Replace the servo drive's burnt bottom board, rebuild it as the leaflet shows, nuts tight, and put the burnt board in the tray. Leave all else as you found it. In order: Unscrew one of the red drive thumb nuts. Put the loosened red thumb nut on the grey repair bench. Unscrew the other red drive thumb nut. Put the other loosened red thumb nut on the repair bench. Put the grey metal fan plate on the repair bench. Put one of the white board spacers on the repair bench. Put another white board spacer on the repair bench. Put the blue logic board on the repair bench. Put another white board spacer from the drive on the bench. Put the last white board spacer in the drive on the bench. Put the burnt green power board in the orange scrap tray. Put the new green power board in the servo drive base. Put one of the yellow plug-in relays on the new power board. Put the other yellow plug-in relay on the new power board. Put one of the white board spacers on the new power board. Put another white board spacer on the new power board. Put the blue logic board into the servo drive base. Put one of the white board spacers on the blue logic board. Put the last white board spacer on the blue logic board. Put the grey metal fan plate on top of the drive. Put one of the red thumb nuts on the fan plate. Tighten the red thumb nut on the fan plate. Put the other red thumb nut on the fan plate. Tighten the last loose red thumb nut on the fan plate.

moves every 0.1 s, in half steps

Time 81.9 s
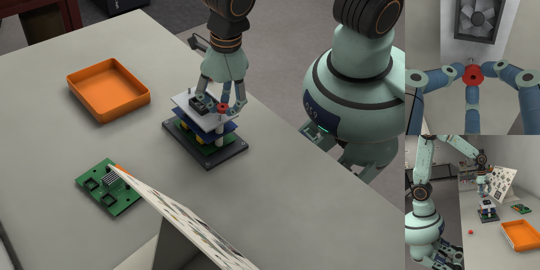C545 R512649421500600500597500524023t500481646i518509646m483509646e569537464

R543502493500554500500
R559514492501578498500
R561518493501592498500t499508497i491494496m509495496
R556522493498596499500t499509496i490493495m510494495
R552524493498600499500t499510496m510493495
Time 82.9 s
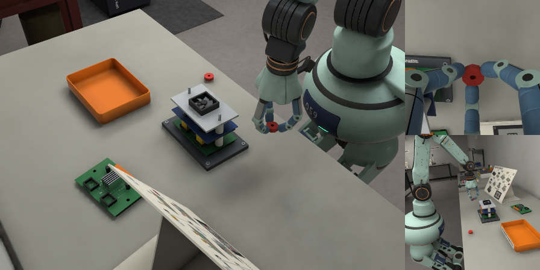C545 R540660418500600500508500400023t500481646i518510646m483509646e576535466

R545532494500598500500
R546536495498598499500
R545544494498598499500
R543552493498592499500
R528556495498568499500
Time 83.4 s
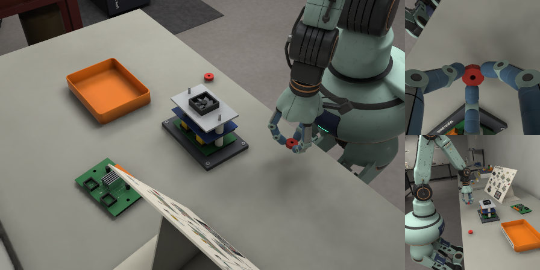C545 R552672416499600501429500430023t500481646i518510646m483509646e574537460

R516556499498542499500
R504542500498520499500
R502526501
R500512500t499508497i492494496m509495496
R500504500t499507497i494495497m507496497
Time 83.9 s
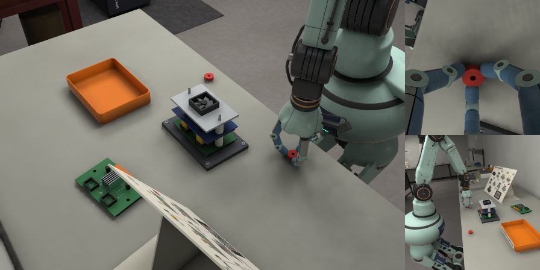C545 R553680416500600500420500440023t500481646i517510646m483509646e569540453

Rt499507497i493494497m508495496
Rt499508496i491493496m510494495
R500500500t499509496i490492495m511493495
Rt499509496
Rt499509496
Rt499509496i490493495
R500500500
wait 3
Rt499509497m510494495
Rt500504498i495497498m505497498
Rt500499500i501500500m499500500
Rt500498500i502501500m498501500
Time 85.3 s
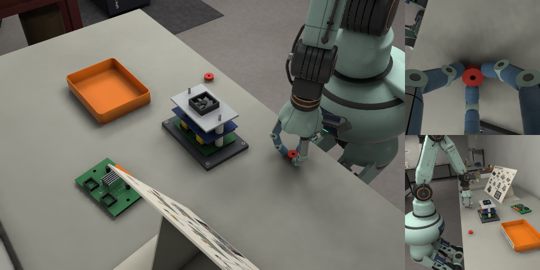C545 R553680416500600500420500440025t500480646i518510646m482510646e570540453

Rt500496500i504502500m496502500
Rt500488500i510506500m490506500
Rt500479500i518510500m482511500
Ri515509500
hold
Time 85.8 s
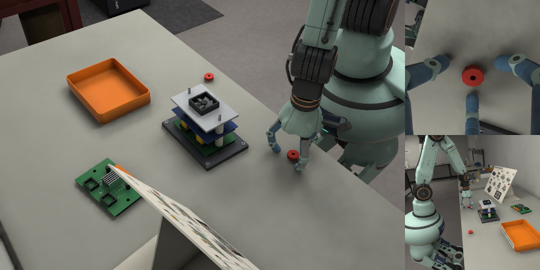C545 R553680416500600500420500440064t500460646i534519646m466519646e570540453

Rm496503500
hold
R500488500
R500470500
R491448505
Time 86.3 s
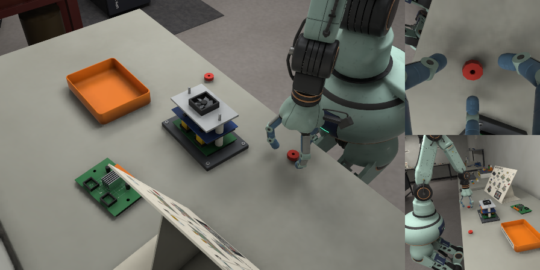C545 R553676416500600500420500440069t500458646i537521646m464521646e571539456

R478426510
R458418514
R440424521
R425436525
R417444528
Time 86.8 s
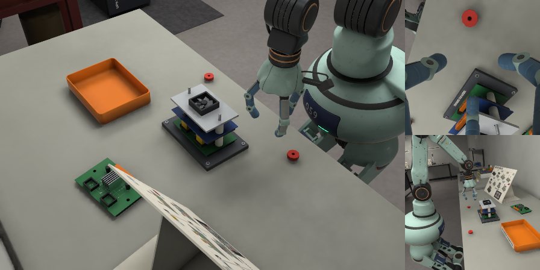C545 R538656421500600499420500440069t500458646i537521646m464521646e579534470

R412454530
R409462531
R406474532
R402482532
R409494531
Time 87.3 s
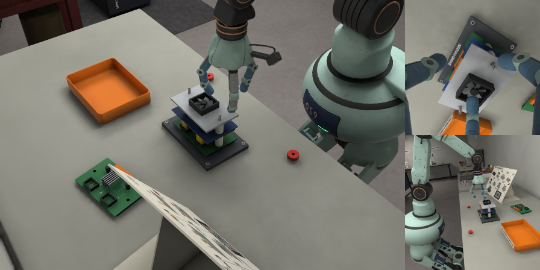C545 R512647429500600499420500440069t500458646i537521646m464521646e574535468

R419506527
R445522519
R472536509
R489536504
R497530501502500501500
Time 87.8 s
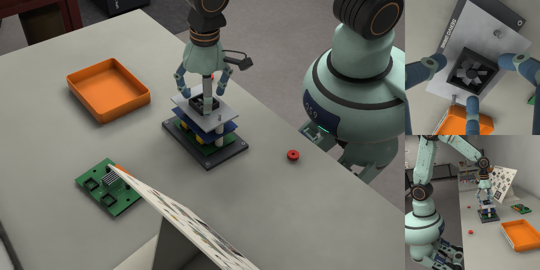C545 R502654433500600500420500440069t500458646i537521646m464521646e564539465

R500518500
hold
hold
R500500500t500501500i499500500m501499500
Rt500512500i490494500m510494500
hold
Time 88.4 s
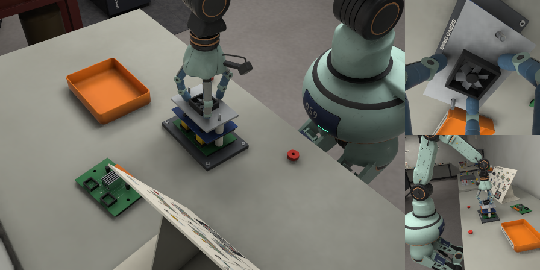C545 R502656433500600500420500440064t500460646i535520646m466520646e563540464

Rt500512500i490494500m510494500
Rt500499499i499500499m502499499
Rt500503498i492496497m509495497
Rt500508496i485492494m516492494
Rt500511496i483491494m518490493
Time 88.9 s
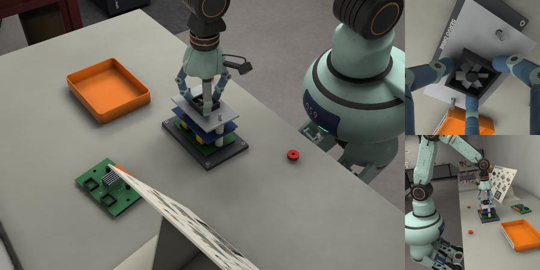C545 R502656433500600500420500440052t500468645i530516646m469517646e563540464

Rt500510497
R500486500
R500466500m517492494
R503450499
R503440497
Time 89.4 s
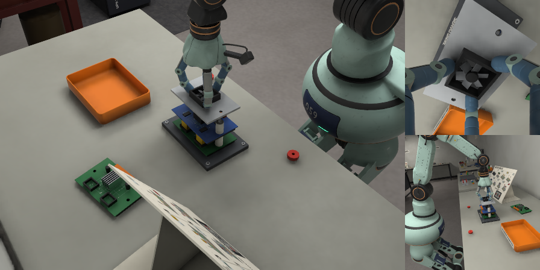C545 R502648433500600500420500440051t500469645i530516646m470516646e566538466

R513440486
R525448470
R543466449
R558482430
R566502423
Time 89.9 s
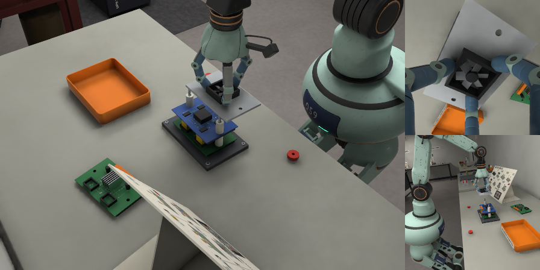C545 R513638420500600501420500440051t500469645i530516646m470516646e574535467

R566520423
R562536427
R559550428i483493494m517493494
R553566436
R545578446
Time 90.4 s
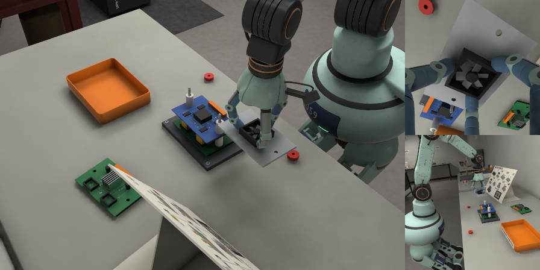C545 R529652401500600501420500440051t500469645i530516646m470516646e571538460

R535588457
R525598470
R515596481
R508584493
R503564499
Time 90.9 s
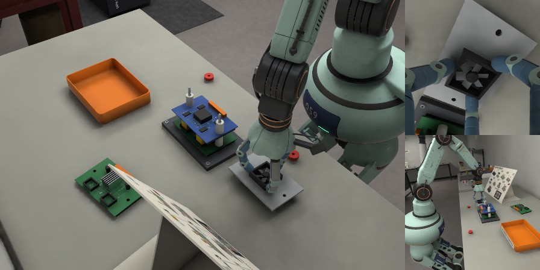C545 R534676395500600501420501440051t500469645i530516646m470516646e563546445

R500540500
R500520500i482494494
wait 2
R499502502t500506498i488496496m512495496
Rt500502499i496499499m504499499
Rt500499500i501500500m499501500
R500502500t500496500i502501500m497501500
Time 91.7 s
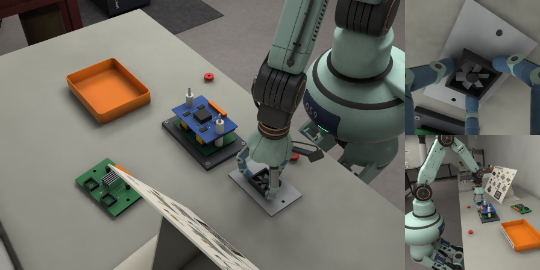C545 R534679395500600500420500440053t500468645i532517646m469517646e561548442

Rt500493500i504502500m495502500
Rt500491501i505504500m494504500
Rm497503500
Ri502503501
R500498500m500501501
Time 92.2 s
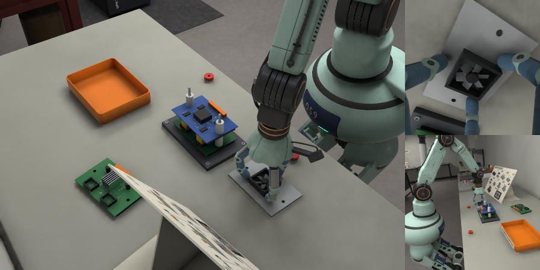C545 R534680395500600500420500440068t500459646i537520646m464521646e561548442

R500486500
R500476500
R500478500
R500484500
hold
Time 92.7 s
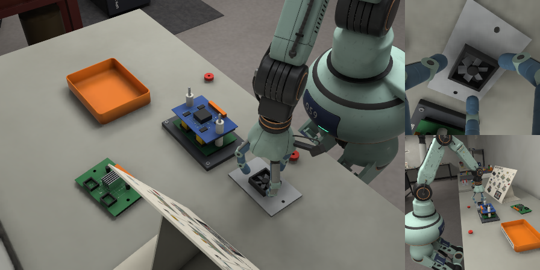C545 R535675395500600500420500440068t500459646i537521647m463521647e563546444

hold
R500496500t500500501i499499500m501499500
R497478501t500511501i490494500m511494500
R495456506
R484434521t500512500i489494500m511494500
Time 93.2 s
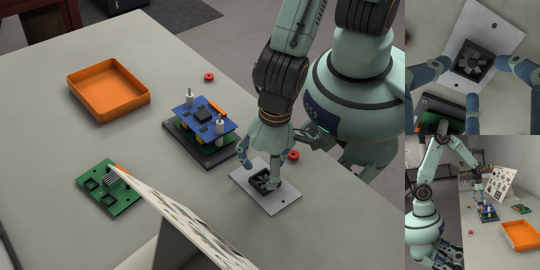C545 R534670396500600500420500440053t500466647i530517647m470517647e565544448

R472420538i490494500
R458424553t500506500i495497500m505497500
R446436565t500505500i495497500m505497500
R440452574t500505498i496498498m505497498
R435462580t500501500i499499500m501499500
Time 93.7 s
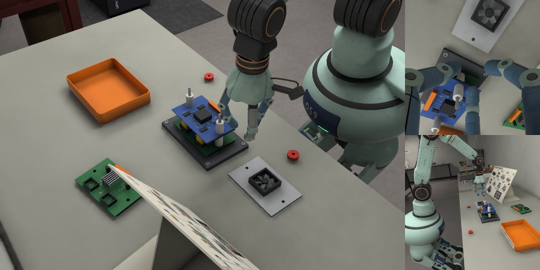C545 R521651411500600500420500440033t500476647i521512647m479512647e570537462

R434472582t500501500i499500500m500499500
R432482581
R431492583
R430498585
R434508582
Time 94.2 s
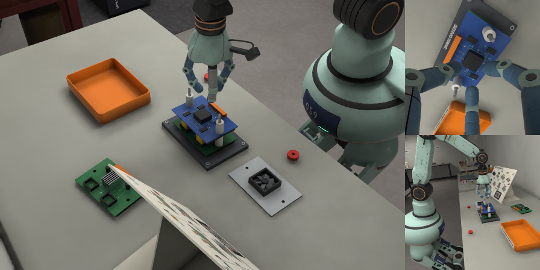C545 R503647433501600499420500440031t500477647i520512646m479511647e568537467

R441518572
R457528551
R477536527
R491550511
R497558503
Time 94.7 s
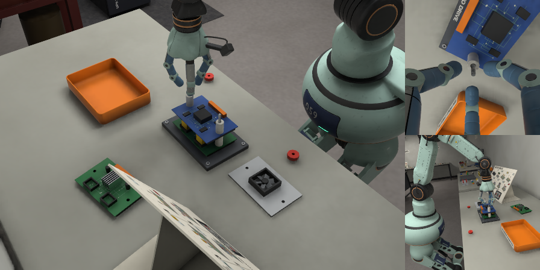C545 R493655445500600500420500440031t500477647i520512646m479511647e559541466

R500550500
R500532500
R500516500
hold
hold
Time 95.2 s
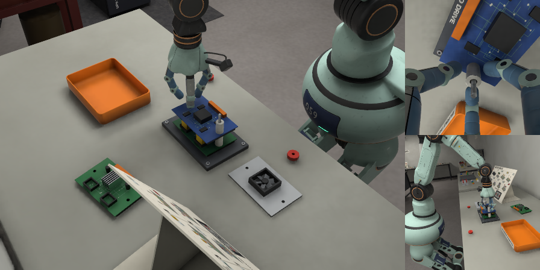C545 R493663445500600500420500440031t500477647i520512646m479511647e555543465

hold
Rt500505500i496497500m505498500
hold
Rt500505500i496497500m505498500
Rt500505500i496497500m505497500
Rt500505500i496498500m505497500
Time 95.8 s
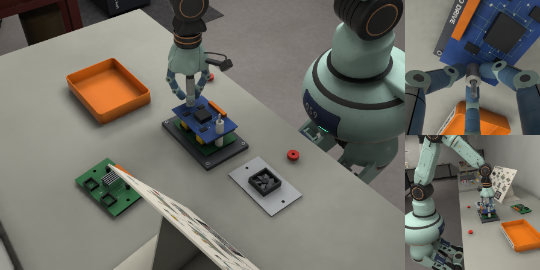C545 R493663445500600500420500440018t500484647i515509647m485509647e555543465

Rt500505500i496498500m505497500
Rt500501500i499500500m505497500
Rt500502499i496498498m504498498
Rt500506497i492495496m507496496
Rt500508496i489493494m509495494
R502490501t500507497i491495496m507496496
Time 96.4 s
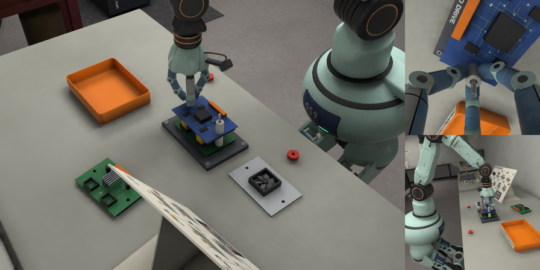C545 R493663445500600500420500440014t500486647i514508647m488507647e555543465

R502470501t500506497
R500450500
R500440500i492494495m507496496
R502444501
R503458503
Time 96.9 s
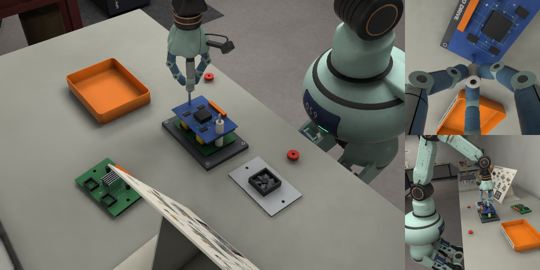C545 R493650445500600500420500440014t500486646i514508646m488507646e562539467

R512478517t500506497i491494495m508496496
R525500536t500507497
R539520555
R545536569
R550548573t500508496i490494495m509495495
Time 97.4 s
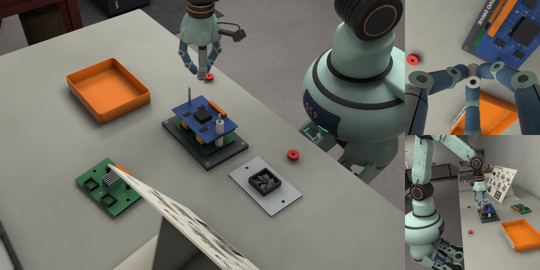C545 R501652457500600500420500440014t500486646i514508646m488507646e569536471

R550554573i489493494m510494495
R546562567
R542570561t500508496
R531572547
R517570525
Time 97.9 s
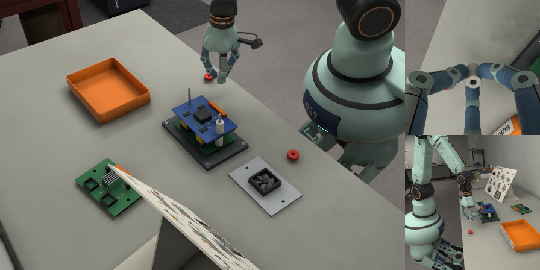C545 R513670474500600499420500440013t500486646i514507646m489507646e565537473

R507556510
R503538503
R502520501
hold
hold
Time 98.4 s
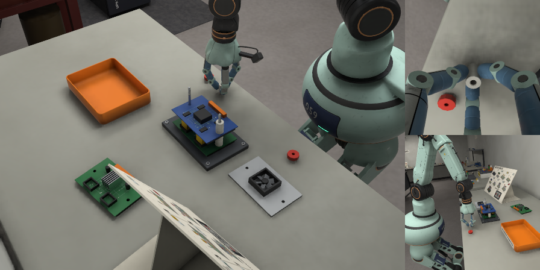C545 R514679475500600500420500440013t500486646i514507646m488507646e557541473

Rt500506497i492495496m507496496
R500502500t500502499i497498499m502499499
Rt500499500i501501500m499501500
Rt500497500i503502500m497502500
Rt500495500i504502500m496502500
Rt500491500i507504500m492505500
Rt500494500i504503500m493504500
Rm496502500
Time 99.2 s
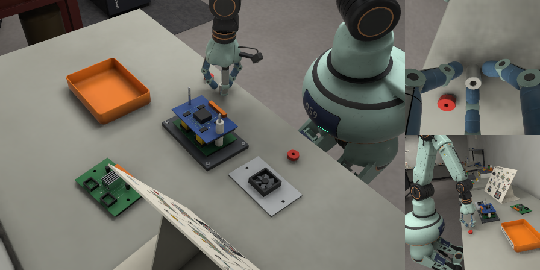C545 R514679475500600500420500440029t500477646i520511646m481511646e557541473

R498496499
R498480499
R501460498
R501444489
R500438476
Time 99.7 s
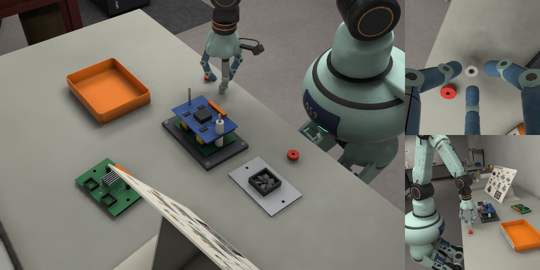C545 R513671474500600500420500440031t500477646i520512646m480511646e564538473

R496438450
R494442427
R493450413
R494456407
R493464404
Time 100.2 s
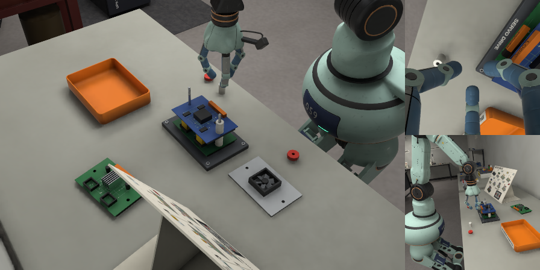C545 R512656455500600501420500440031t500477646i520512646m480511646e574535472

R493470400
R493476400
R493482400
R495492410
R495502425
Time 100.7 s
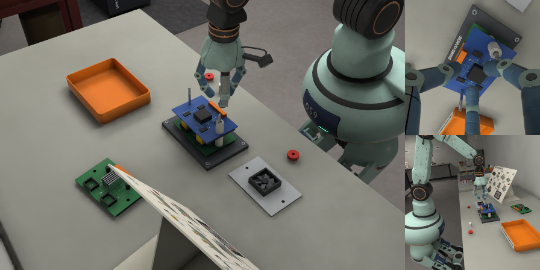C545 R511650428500600501420501440031t500477646i520512646m480511646e570536466

R496516452
R497528477
R499544493
R500554500
R500546500
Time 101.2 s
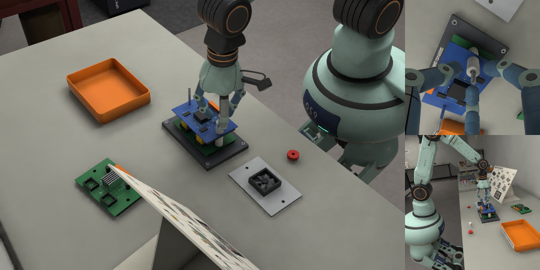C545 R510659422500600501420501440031t500477646i520512646m480511646e564540461

R500530500
R500514500
hold
hold
Rt500504500i496498500m504498500
hold
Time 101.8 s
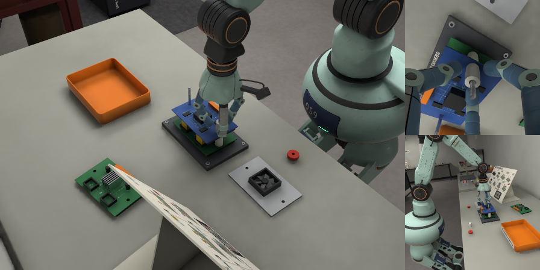C545 R510663421500600500420500440030t500478646i520512646m480511646e562541459

Rt500504500i496498500m504498500
Rt500504500i496497500m504498500
Rt500504500i496498500m504498500
Rt500504500i496498500m504498500
Rt500504500i496498500m504497500
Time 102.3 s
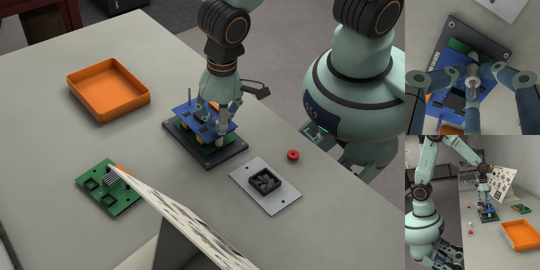C545 R510663421500600500420500440016t500484646i514508647m486508647e562541459

Rt500499500i500499500m500499500
Rt500503498i496497497m504497497
Rt500506497i491495495m509495495
R500498500t500509496i489494494m511494494
R502480501
R502462501m510495495
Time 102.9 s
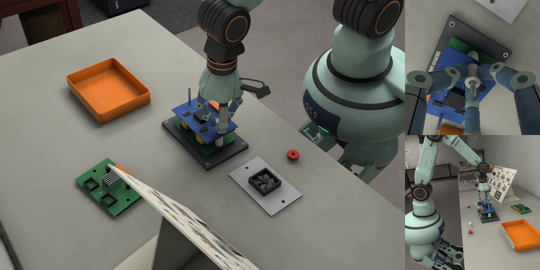C545 R510661421500600500420500440014t500485646i513508646m488507646e563541460

R500448500
R500442500
R504450502
R508466502
R523488506
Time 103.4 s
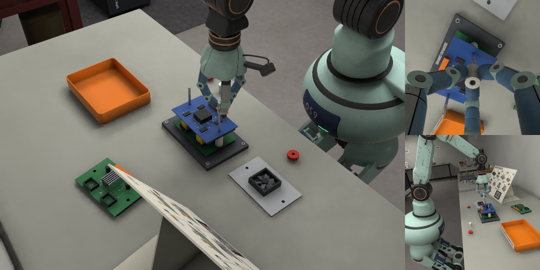C545 R511648422500600500420500440014t500486646i513508646m488507646e570537465

R545508512
R567528517
R579544521
R580554521
R578560522
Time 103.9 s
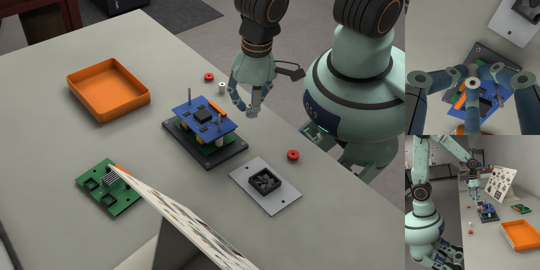C545 R529657427500600500420500440014t500486646i513508646m488507646e577534469

R570568519
R559574516
R537570510
R517562506
R505546502
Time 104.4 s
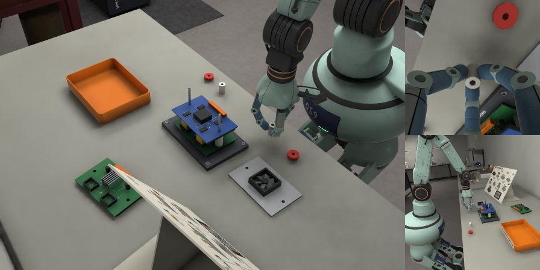C545 R542675431500600500420500440013t500486646i513508646m488507646e571537463

R500528500
R500512500
hold
Ri491493495m510496495
hold
R500500500
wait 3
R500500500
